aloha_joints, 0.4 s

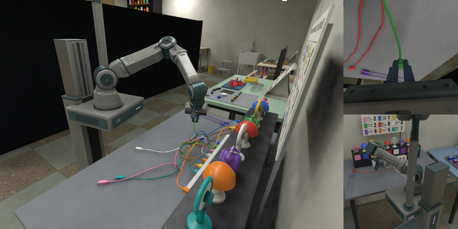R joints -46 63 -65 105 -98 -85 27, 544 118 95, -8 45 -89, -98 -20 -1, 11. Torso joints 543. Camera 729 -752 526, -32 85 -42, 93 37 4
[-0.804, 1.105, -1.135, 1.840, -1.716, -1.479, 0.466, 0.10, 0.543]

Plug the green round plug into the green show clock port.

[-0.777, 1.017, -1.212, 1.936, -1.543, -1.409, 0.870, 0.00, 0.543]
